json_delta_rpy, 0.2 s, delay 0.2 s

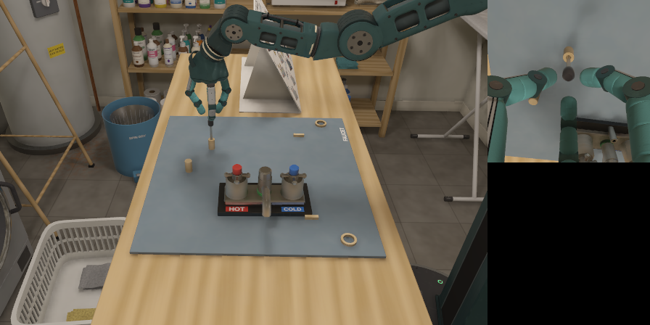R 705 85 124, 0 0 -100, -99 10 0, 28, tips 0 -23 152, 19 11 152, -19 11 152. Base. Camera 390 1001 680, 19 -78 -60, -97 -25 1

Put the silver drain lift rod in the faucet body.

{"arm": {"position": {"x": 0.0, "y": 0.0, "z": -12.3}}}
